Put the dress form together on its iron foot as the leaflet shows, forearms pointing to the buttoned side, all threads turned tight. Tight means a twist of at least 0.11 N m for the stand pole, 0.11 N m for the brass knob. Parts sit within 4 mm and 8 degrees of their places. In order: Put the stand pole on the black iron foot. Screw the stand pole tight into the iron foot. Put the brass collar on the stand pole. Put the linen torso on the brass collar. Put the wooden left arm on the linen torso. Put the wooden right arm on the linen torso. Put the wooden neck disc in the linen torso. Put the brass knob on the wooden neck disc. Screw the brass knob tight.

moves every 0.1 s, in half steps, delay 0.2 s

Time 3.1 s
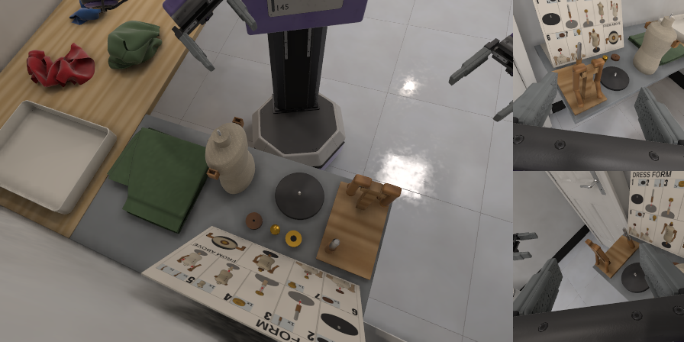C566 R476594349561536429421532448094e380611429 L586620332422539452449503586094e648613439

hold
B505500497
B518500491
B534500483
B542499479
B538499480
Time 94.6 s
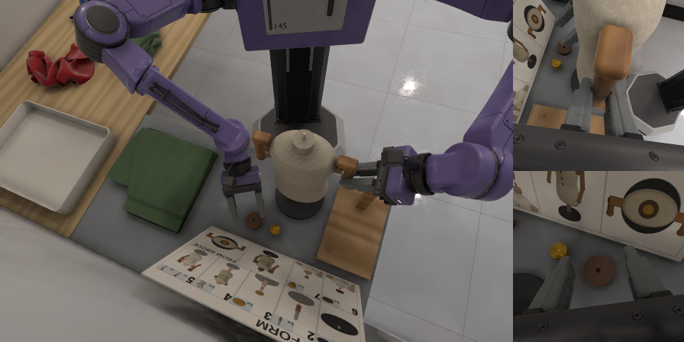C566 R472684293510571430401500486061e409595366 L527641302431568524534501594020e612600358

hold
hold
hold
hold
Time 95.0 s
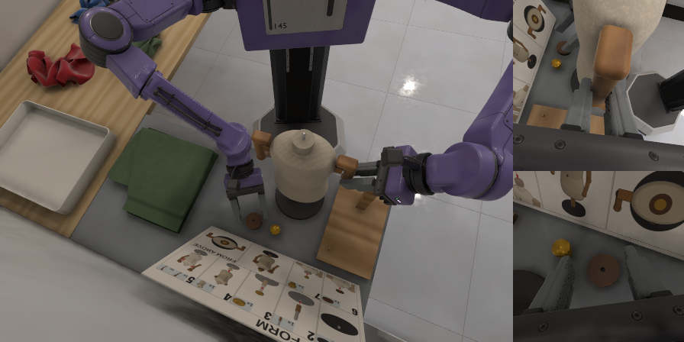C566 R473687292512571430401500484061e410597365 L527641302431568524534501594020e612600358

hold
R497512497
R498524493
R498540490
R501546487
R500544489
R500536492
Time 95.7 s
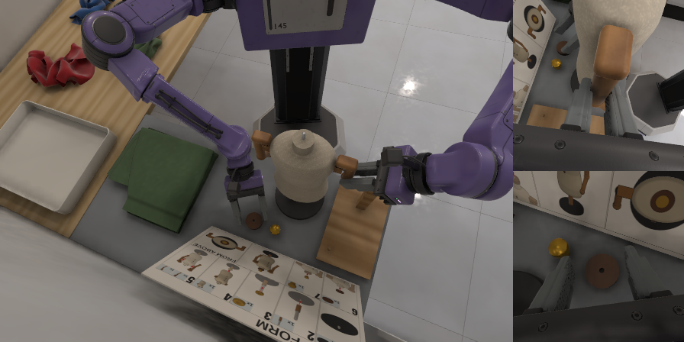C566 R473689291512570430401500484061e410599364 L527641302431568524534501594020e612600358

R500522494
hold
hold
R500502500
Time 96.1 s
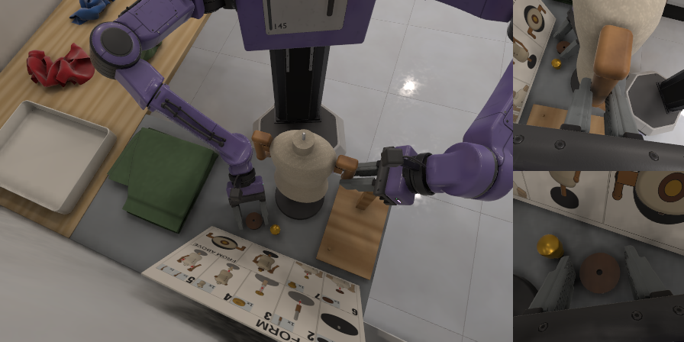C566 R473695290512571430401500484061e412603362 L527641302431568524534501594020e612600358

hold
R500500500500500500460
R500500500500500500460
R500500500500500500460
R499500501500500500490
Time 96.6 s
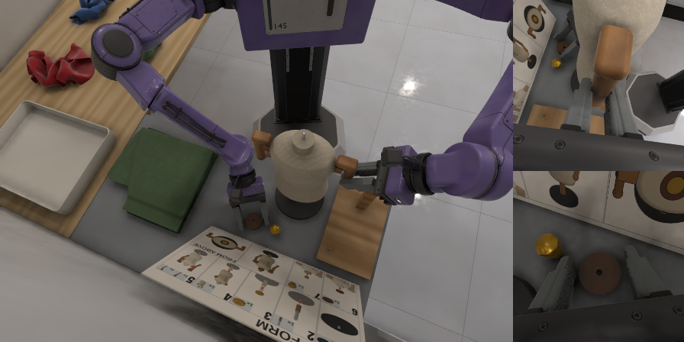C566 R473696290512570430401500484061e412603362 L527641302431568524534501594020e612600358

R499500501500500500490
R499500501500500500490
R500500500
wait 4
R499478501
R494454503
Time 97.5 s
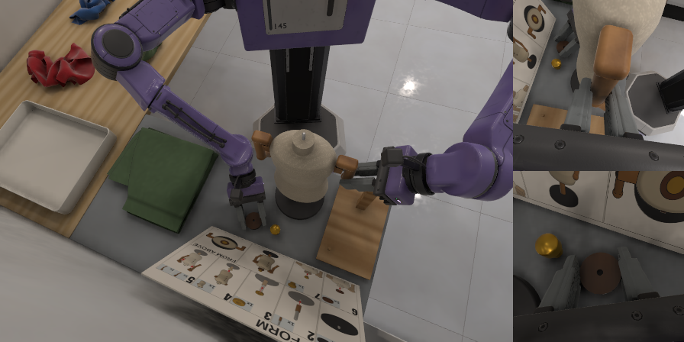C566 R473696290512570430401500484046e412603362 L527641302431568524534501594020e612600358

R481420509
R467396518e461426551
R451378529e450416571
R443370537e442414588
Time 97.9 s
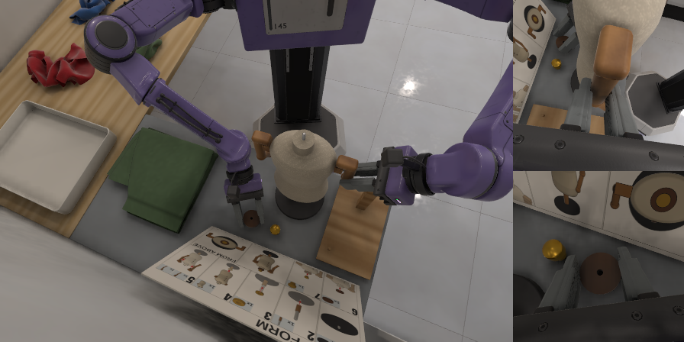C566 R472689290512570430401500484046e410600364 L527641302431568524534501594020e612600358

R439366545
R442364550
R451360555
R460358558
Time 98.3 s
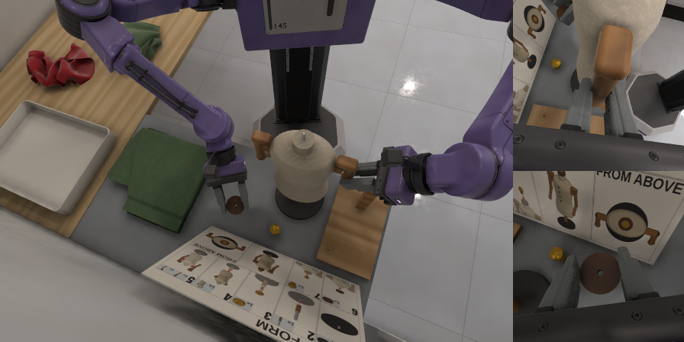C566 R463669296512570430401500483046e402587376 L527641302431568524534501594020e612600358

R475358562
R491358563e461488600
R513358562500492500500e462514579
R536360558500484500500e464532554
